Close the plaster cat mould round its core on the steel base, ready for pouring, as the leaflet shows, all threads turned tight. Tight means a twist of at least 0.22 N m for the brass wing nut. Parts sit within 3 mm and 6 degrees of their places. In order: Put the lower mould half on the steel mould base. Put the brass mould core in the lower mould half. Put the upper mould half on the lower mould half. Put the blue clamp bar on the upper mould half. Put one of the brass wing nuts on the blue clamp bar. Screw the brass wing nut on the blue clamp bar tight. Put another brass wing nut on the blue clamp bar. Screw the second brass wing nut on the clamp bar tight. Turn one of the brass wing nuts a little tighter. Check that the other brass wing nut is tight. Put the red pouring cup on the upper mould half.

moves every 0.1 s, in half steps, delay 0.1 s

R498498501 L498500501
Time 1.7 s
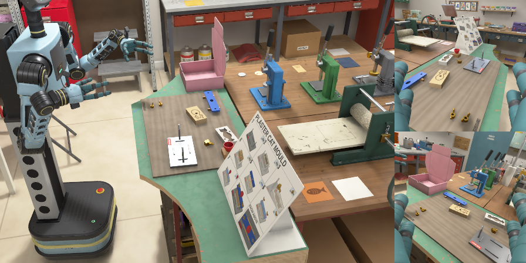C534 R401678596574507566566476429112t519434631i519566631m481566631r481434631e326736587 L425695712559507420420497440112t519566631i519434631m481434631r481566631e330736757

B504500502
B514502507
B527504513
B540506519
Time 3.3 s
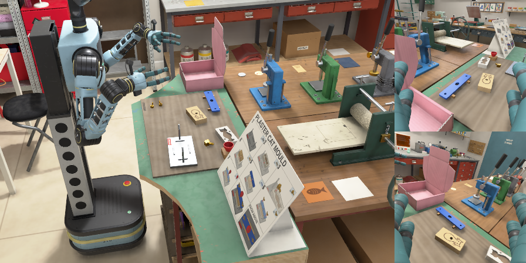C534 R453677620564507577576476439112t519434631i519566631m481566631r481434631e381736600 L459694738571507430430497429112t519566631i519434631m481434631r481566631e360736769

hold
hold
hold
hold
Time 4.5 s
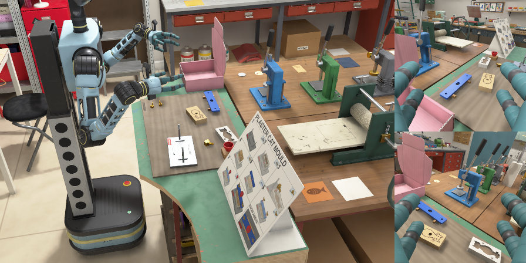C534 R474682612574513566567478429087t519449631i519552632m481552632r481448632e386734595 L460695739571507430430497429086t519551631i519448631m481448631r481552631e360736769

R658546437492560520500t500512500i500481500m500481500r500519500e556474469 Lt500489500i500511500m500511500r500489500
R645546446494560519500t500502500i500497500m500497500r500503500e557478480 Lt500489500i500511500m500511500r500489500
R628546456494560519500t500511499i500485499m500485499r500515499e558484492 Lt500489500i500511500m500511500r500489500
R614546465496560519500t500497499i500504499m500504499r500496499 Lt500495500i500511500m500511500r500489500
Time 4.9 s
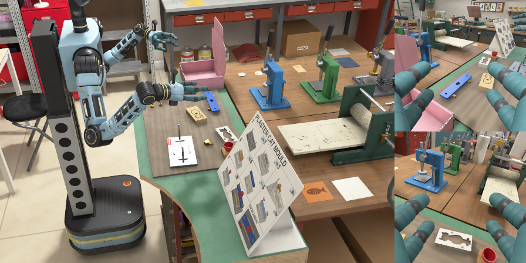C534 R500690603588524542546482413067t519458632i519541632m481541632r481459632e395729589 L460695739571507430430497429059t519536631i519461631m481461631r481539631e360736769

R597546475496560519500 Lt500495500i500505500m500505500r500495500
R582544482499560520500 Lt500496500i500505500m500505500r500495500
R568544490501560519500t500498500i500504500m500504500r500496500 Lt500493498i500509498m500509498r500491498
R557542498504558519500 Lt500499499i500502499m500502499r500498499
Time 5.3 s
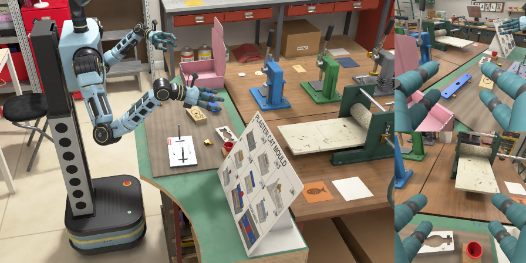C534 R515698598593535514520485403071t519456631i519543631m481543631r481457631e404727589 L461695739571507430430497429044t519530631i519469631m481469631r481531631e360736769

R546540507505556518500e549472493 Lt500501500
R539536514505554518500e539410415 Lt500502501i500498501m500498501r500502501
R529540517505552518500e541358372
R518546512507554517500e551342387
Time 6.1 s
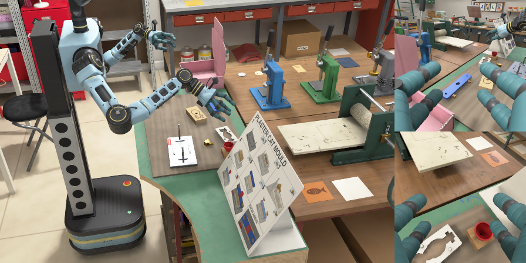C534 R526713602578553466466491407073t519455631i519544631m481544631r481456631e421703576 L460695739571507430430497429042t519529631i519471631m481471631r481529631e360736769

R497542524515554514500e570484556
R496542529516554513500e566494564
R495544532516554513500e562494569
R495544532518554512500e559490569
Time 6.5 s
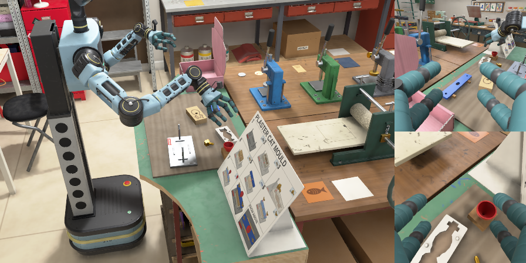C534 R525720604560562450440494420073t519455631i519544631m481544631r481456631e432698583 L460695739571507430430497429042t519529631i519471631m481471631r481529631e360736769

R497544531520552511500e555482566
R500544529518552509500e551478567
R504544524519550506500e548476566
R509542520519548506500e542478568
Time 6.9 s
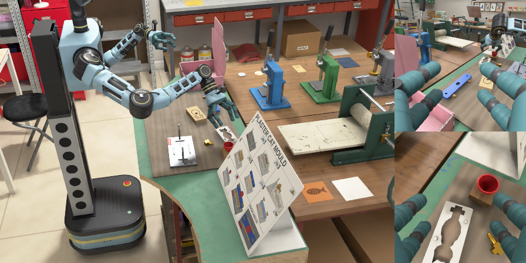C534 R525728609541571442420497440073t519455631i519544631m481544631r481456631e440696594 L460695739571507430430497429042t519529631i519471631m481471631r481529631e360736769

R510538518517544503500e536478563
R511530512516536501500e530480555
R507520507510526500500e523480540
Re511490524
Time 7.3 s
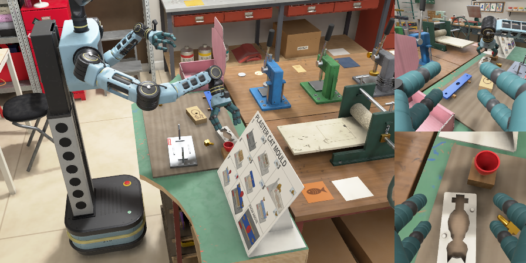C534 R527734611526577441409499459073t519455631i519544631m481544631r481456631e446693603 L461695739571507430430497429042t519529631i519471631m481471631r481529631e360736769

hold
hold
hold
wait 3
R497498499 L496498501
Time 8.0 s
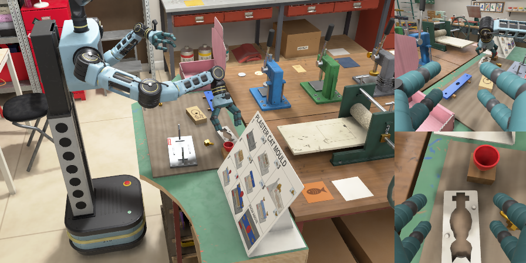C534 R527735612523578441407500463073t519455631i519544631m481544631r481456631e447692606 L460695739571507430430497429042t519529631i519471631m481471631r481529631e360736769

hold
R496496501
hold
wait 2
R499508498
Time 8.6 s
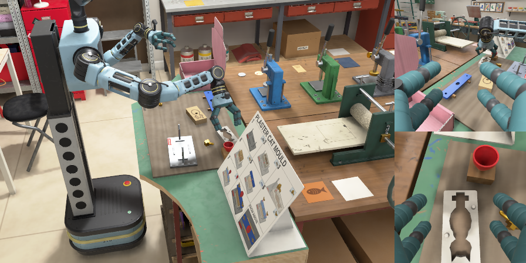C534 R527735612523578441407500463073t519455631i519544631m481544631r481456631e447692606 L460695739571507430430497429042t519529631i519471631m481471631r481529631e359736769

R498520497e501500502
R498538497e502498503
R498550497e501500504
R496550498e502502506
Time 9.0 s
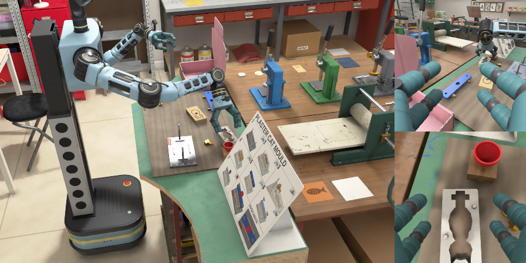C534 R527738611523577441407500463073t519455631i519544631m481544631r481456631e447692606 L460695739571507430430497429042t519529631i519471631m481471631r481529631e360736769

R497544499e501504509
R497528499
hold
hold
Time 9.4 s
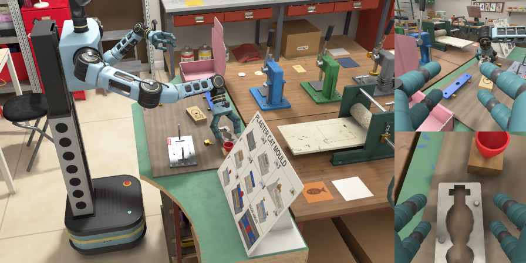C534 R527745611523577441407500463073t519455631i519544631m481544631r481456631e447692607 L460695739571507430430497429042t519529631i519471631m481471631r481529631e359736769

Rt500507500i500495500m500495500r500505500
Rt500513500i500489500m500489500r500512500
Rt500513500i500489500m500489500
Rt500505500i500490500m500490500r500510500
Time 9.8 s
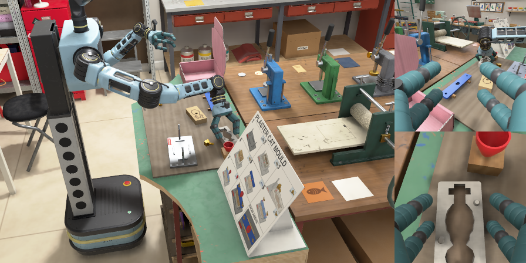C534 R527746611523578441407500463054t519467631i519536631m481536631r481464631e447692606 L460695739571507430430497429042t519529631i519471631m481471631r481529631e359736769

Rt500503500i500495500m500495500r500499500
Rt500502500i500497499m500496499r500504499
Rt500510498i500487497m500484497r500516497
Rt500517495i500475492m500472492r500529492
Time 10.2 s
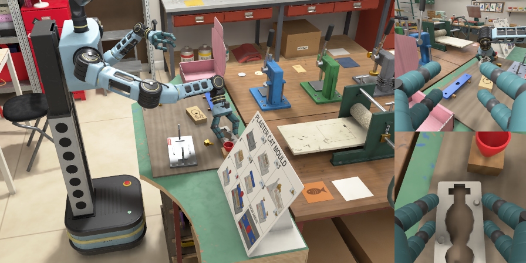C534 R527746611523578441407500463045t519470631i519531631m481534631r481464631e447692606 L460695739571507430430497429042t519529631i519471631m481471631r481529631e359736769

Rt500517495i500474492m500469491r500532491
Rt500492502i500509502m500496500r500506500
Rm500495500r500507500
Ri500519505m500494500r500508500
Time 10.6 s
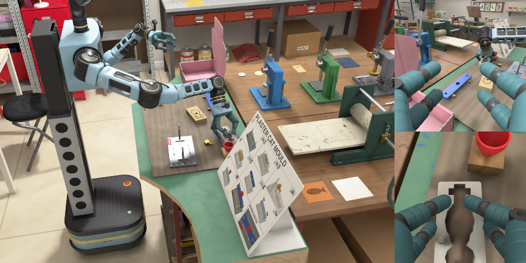C534 R527746611523578441407500463022t519478629i519516628m481534631r481464631e447692606 L460695739571507430430497429042t519529631i519471631m481471631r481529631e359736769

R497496499m500493500r500510500
R497486499m500492500r500511500
R496470501m500491499r500512499
R486450497m500489498e502470479
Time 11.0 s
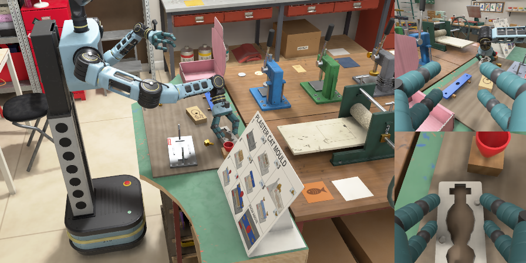C534 R527745611523578441407500463043t519470631i519530631m481535632r481466632e447692606 L460695739571507430430497429042t519529631i519471631m481471631r481529631e359736769

R471434496m500488498r500512498
R439436489m500487498r500513498
R411444483m500486498r500514497
R388454478m500485497r500515497
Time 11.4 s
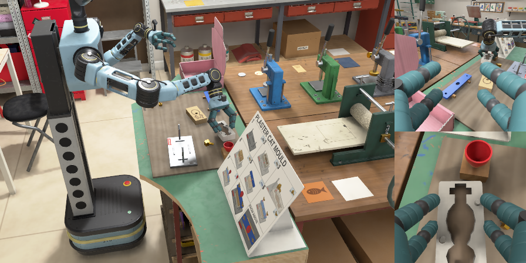C534 R520735610524577441407501463044t519470631i519530631m481535632r481466632e445687597 L460695739571507430430497429042t519529631i519471631m481471631r481529631e359736769

R378460477m500484497
R380464478m500483497r500516496
R393470481m500483497
R425478486m500482496r500517496
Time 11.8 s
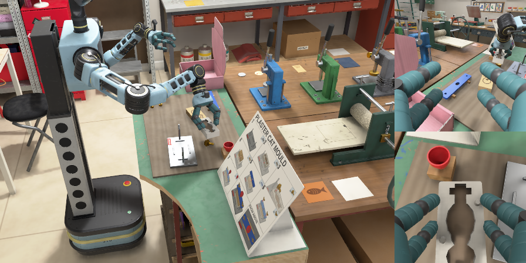C534 R504730607525577442407501462044t519470631i519530631m481535632r481466632e438686586 L460695739571507430430497429042t519529631i519471631m481471631r481529631e360736769

Rm500481496r500518496
Rm500480496r500519496
Rm500479496
Rm500479495r500520495
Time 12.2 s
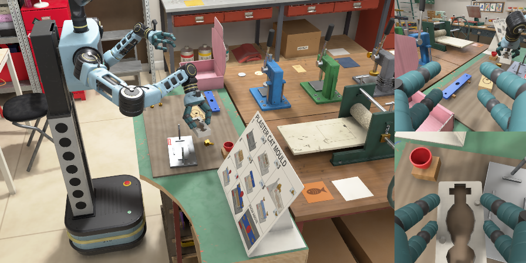C534 R497728606524577441407500463044t519470631i519530631m481535632r481466631e434685580 L460695739571507430430497429042t519529631i519471631m481471631r481529631e360736769

Rm500478495r500521495
Rm500477494r500522495
Rm500476494
Rr500523495 B500498500
Rm500475494r500524494 B500496500
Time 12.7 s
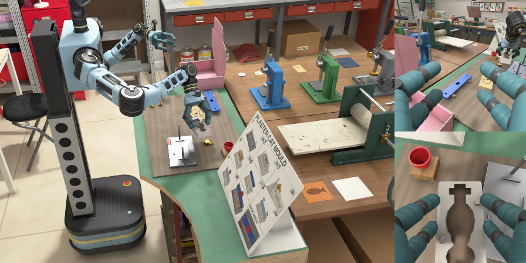C534 R497728605523578441407500463044t519470631i519530631m481534631r481466631e434685580 L460695739571507430430497429042t519529631i519471631m481471631r481529631e360736769

Rm500474493r500525494 B500495500
R497498499 B500494500
Rm500473493r500526494 B500493500
Rm500472492r500527493 B500492500
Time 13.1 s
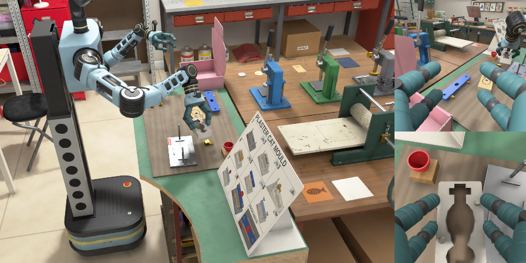C534 R498728603523578441407500463044t519470631i519530631m481534631r481466631e435685578 L461695736571507430430497429042t519529631i519471631m481471631r481529631e360736766

B500491500
Rm500471492r500528493 B500490500
Rm500470491r500529492 B500489500
Rr500530492 B500489500
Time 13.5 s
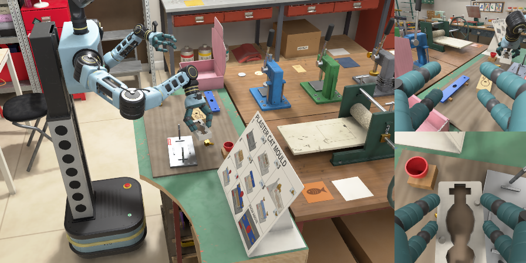C534 R498728600523578441407500463044t519470631i519530631m481534631r481466631e435685575 L461695733571507430430497429042t519529631i519471631m481471631r481529631e361736764

Rm500469491 B500489500
Rm500468490r500531491 B500489500
Rr500532491 B500490500
Rm500467490 B500490500
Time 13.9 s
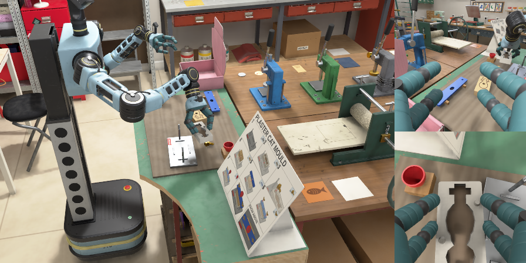C534 R499728594523578441407500463044t519470631i519530631m481534631r481466631e436685569 L462695728571507430430497429042t519529631i519471631m481471631r481529631e362736758

Rr500533490 B500491500
Rm500466489 B500491500
Rm500465489r500534490 B500492500
Rr500535489 B500493500
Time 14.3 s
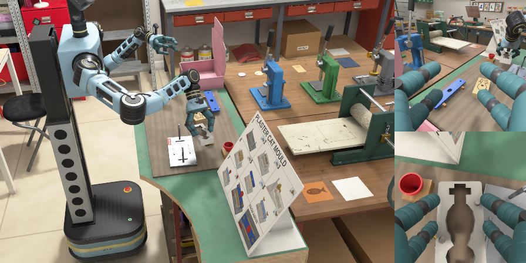C534 R500728591523578441407500463044t519470631i519530631m481534631r481466631e437685565 L463695724571507430430497429042t519529631i519471631m481471631r481529631e362736754

Rm500464488 B500495500
Rm500463488r500536489 B500496500
Rm500463487r500537488
Rm500462487
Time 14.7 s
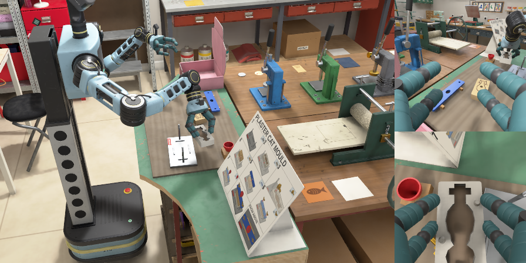C534 R500728589523578441407500463044t519470631i519530631m481534631r481466631e437685564 L463695722571507430430497429042t519529631i519471631m481471631r481529631e363736753

Rr500538487 B500499500
Rm500461486r500539487 B500498500
B500497500
Rm500460485r500540486 B500495500
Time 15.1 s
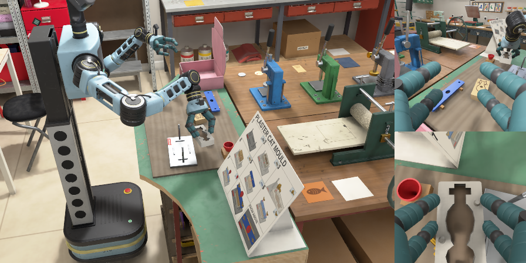C534 R500728589523577441407500463044t519470631i519530631m481534631r481466631e437685563 L463695722571507430430497429042t519529631i519471631m481471631r481529631e363736752

B500494500
Rm500459484r500541485 B500493500
B500492500
Rm500458484r500542485 B500491500
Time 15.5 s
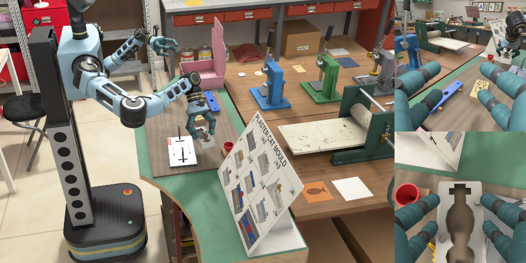C534 R501728586523578441407500463044t519470631i519530631m481534631r481466631e438685561 L464695719571507430430497429042t519529631i519471631m481471631r481529631e363736750

B500490500
B500489500
Rr500542484 B500489500
B500489500
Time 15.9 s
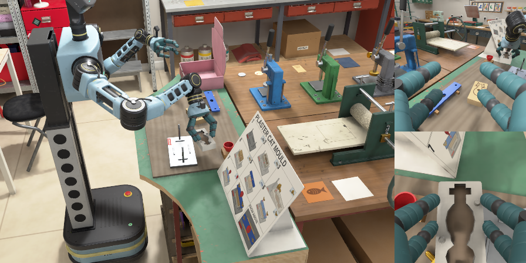C534 R502728581523578441407500463044t519470631i519530631m481534631r481466632e439685556 L465695714571507430430497429042t519529631i519471631m481471631r481529631e364736745

B500489500
B500490501
B500490500
B500491500
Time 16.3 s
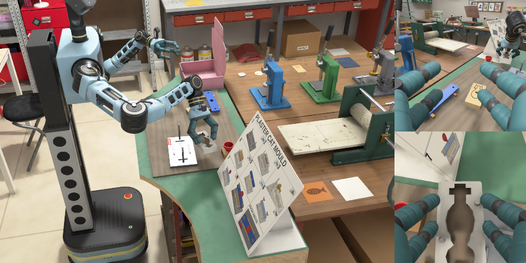C534 R503728578523578441407500463044t519470631i519530631m481534631r481466632e439685553 L465695711571507430430497429042t519529631i519471631m481471631r481529631e365736742

B500491500
B500493500
B500494500
B500495500
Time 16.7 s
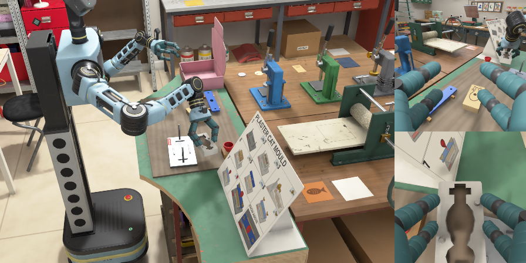C534 R503728574523578441407500463044t519470631i519530631m481534631r481466632e440685549 L466695707571507430430497429042t519529631i519471631m481471631r481529631e365736737

B500496500
B500498500
hold
B500499500
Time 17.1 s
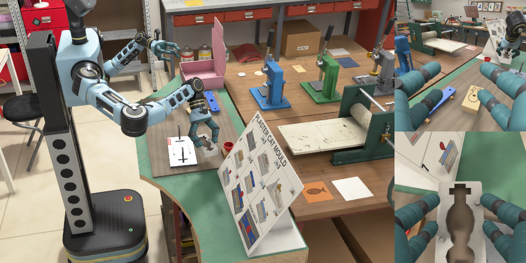C534 R504728573523578441407500463044t519470631i519530631m481534631r481466632e440685548 L466695706571507430430497429042t519529631i519471631m481471631r481529631e366736736

B500497500
B500496500
B500495500
B500494500
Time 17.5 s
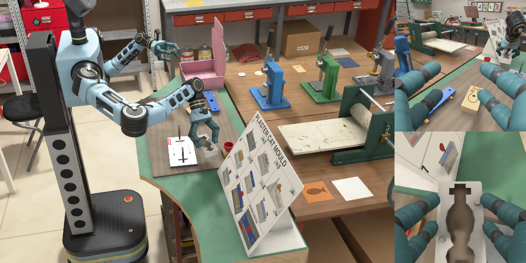C534 R504728572523578441407500463044t519470631i519530631m481534631r481466632e441685547 L467695705571507430430497429042t519529631i519471631m481471631r481529631e366736735

B500493500
B500492500
B500491500
B500490500
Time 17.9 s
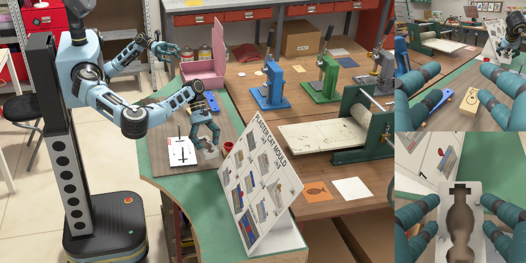C534 R504728568523577441407500463044t519470631i519530631m481534631r481466632e441685543 L467695702571507430430497429042t519529631i519471631m481471631r481529631e367736732

B500489500
B500489500
B500489500
B500489500
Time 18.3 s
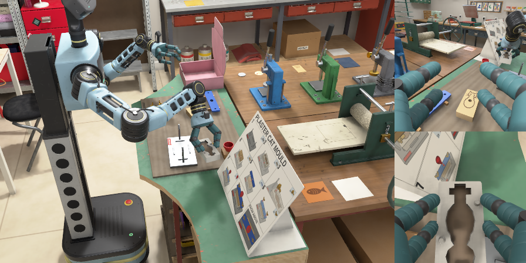C534 R505728564523578441407500463044t519470631i519530631m481534631r481466632e442685540 L468695697571507430430497429042t519529631i519471631m481471631r481529631e367736728

B500490500
B500490500
B500491500
B500491501
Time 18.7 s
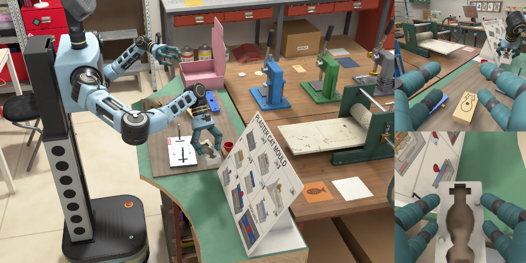C534 R506728560523578441407500463044t519470631i519530631m481534631r481466632e443685535 L469695693571507430430497429042t519529631i519471631m481471631r481529631e368736724

B500493500
B500494500
B500495500
B500496500
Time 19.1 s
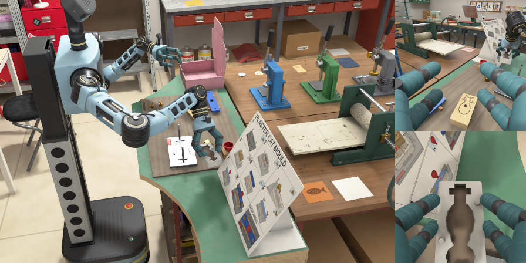C534 R507728557523578441407500463044t519470631i519530631m481534631r481466632e443685532 L469695690571507430430497429042t519529631i519471631m481471631r481529631e369736721

hold
hold
B500499500
B500498500
